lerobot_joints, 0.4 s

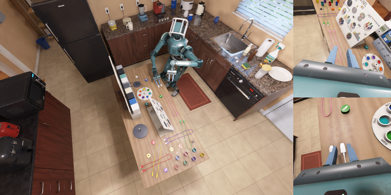R joints 68 -10 -81 50 80 -46 -22, 539 223 44, 18 64 -74, 96 -26 0, 31. L joints 130 67 -121 116 54 -89 91, 505 425 290, 56 55 -62, 71 -71 1, 31. Torso joints 384. Base. Camera 1250 1127 1508, -25 -47 -84, -81 58 -8
{"right_j1.pos": 68.2, "right_j2.pos": -9.8, "right_j3.pos": -80.9, "right_j4.pos": 49.6, "right_j5.pos": 80.3, "right_j6.pos": -45.6, "right_j7.pos": -22.5, "right_grip.pos": 28, "left_j1.pos": 129.7, "left_j2.pos": 67.1, "left_j3.pos": -121.2, "left_j4.pos": 115.9, "left_j5.pos": 54.2, "left_j6.pos": -88.8, "left_j7.pos": 90.5, "left_grip.pos": 28, "t1.pos": 384.3, "forward.pos": 0.0, "left.pos": 0.0, "turn_left.pos": 0.0}

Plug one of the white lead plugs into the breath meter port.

{"right_j1.pos": 65.4, "right_j2.pos": -11.1, "right_j3.pos": -80.9, "right_j4.pos": 46.1, "right_j5.pos": 80.1, "right_j6.pos": -43.4, "right_j7.pos": -25.7, "right_grip.pos": 28, "left_j1.pos": 129.7, "left_j2.pos": 67.1, "left_j3.pos": -121.2, "left_j4.pos": 115.9, "left_j5.pos": 54.2, "left_j6.pos": -88.8, "left_j7.pos": 90.5, "left_grip.pos": 28, "t1.pos": 384.3, "forward.pos": 0.0, "left.pos": 0.0, "turn_left.pos": 0.0}
